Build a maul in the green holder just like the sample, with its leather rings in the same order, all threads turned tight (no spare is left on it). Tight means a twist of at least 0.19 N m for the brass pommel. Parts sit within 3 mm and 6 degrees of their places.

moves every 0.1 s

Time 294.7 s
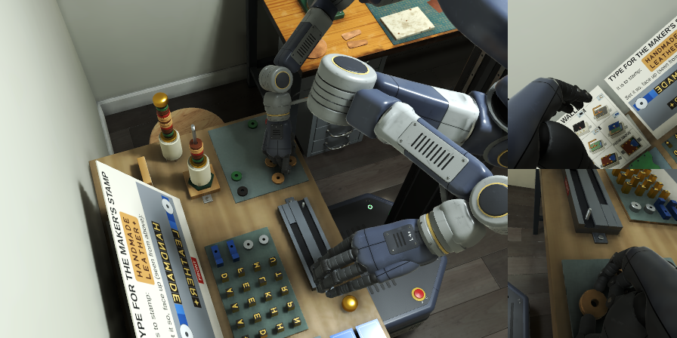C557 R523795447527596495480500402016t517525606i517568608m506544566r490541559l479540553e553724538 L538687330475597495595526519096t515512623i521394624m504394625r487393622l472396602e535657393

R491477497
R482470495
R474463493500501500500
R470459492
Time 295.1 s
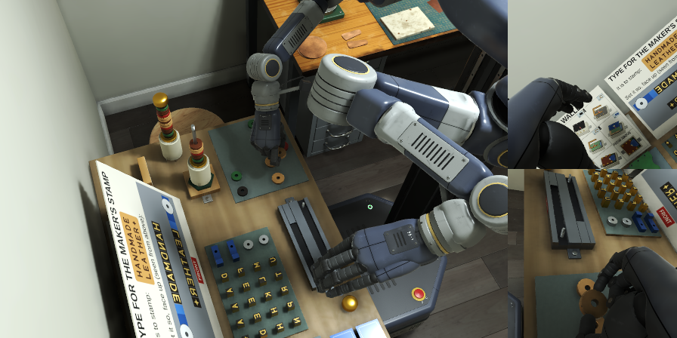C557 R514781445527596494479500402016t517525606i517568608m506544565r490541559l479540553e547722538 L538687330475597495595526519096t515512623i521394624m504394625r487393622l472396602e535657393

R469458492500501500500e469488496
R469458492500501500500i501495499r500501499e468485495
R469458491500501500500t500503499i501495498m500501499l500501499e468484494
R469458491500501500500t500502499e467482492
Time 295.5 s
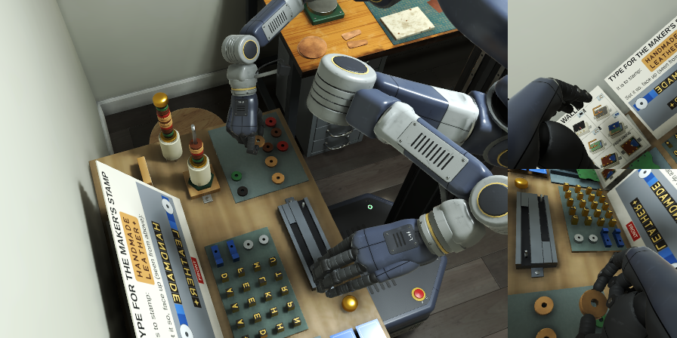C557 R500763441527596494478500402017t517525606i517568608m506544565r490542558l479541552e534716535 L538687330475597495595526519096t515512623i521394624m504394625r487393622l472396602e535657393

R469458492500501500500e468480492
R469458492t499502499e469478490
R469458491500502500500e471477489
R469458491m500500501l500500501e472476487
